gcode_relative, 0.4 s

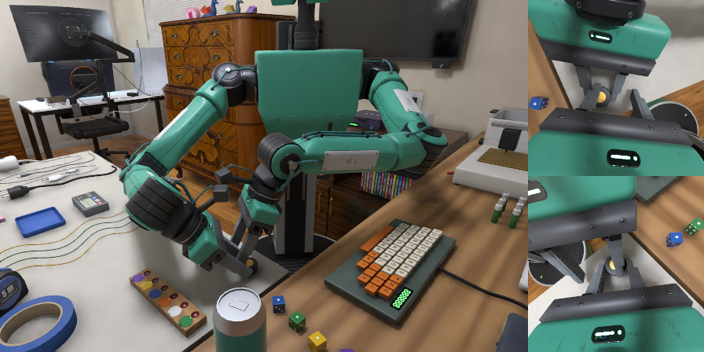R 634 -227 797, -12 66 -74, 98 18 -1, 39. L 608 -234 813, 7 -41 -91, -98 -18 0, 56. Camera 1133 -214 1189, -92 6 -39, 7 100 -2

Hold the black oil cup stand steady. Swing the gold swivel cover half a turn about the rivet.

T1 G91 G1 X0.0 Y0.0 Z0.0 A0.0 B0.0 C0.0 S31.0
T2 G91 G1 X2.8 Y17.2 Z-0.4 A0.0 B0.0 C0.0 S56.1
